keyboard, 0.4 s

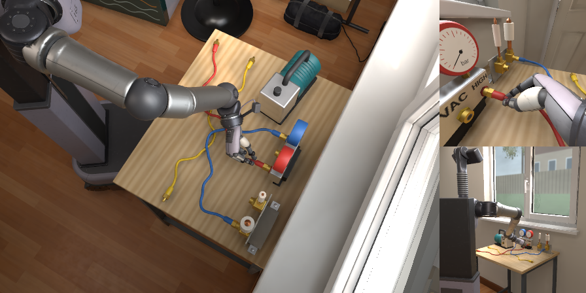R 72 1043 343, 66 67 -34, -49 5 -87, 0, tips 12 33 105, 13 49 107, 6 38 53, -8 36 47. Base. Camera 1101, -2 94 34, 100 2 0

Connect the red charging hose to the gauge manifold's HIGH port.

> a12 w7 thumb -2 -8 9 index -2 7 10
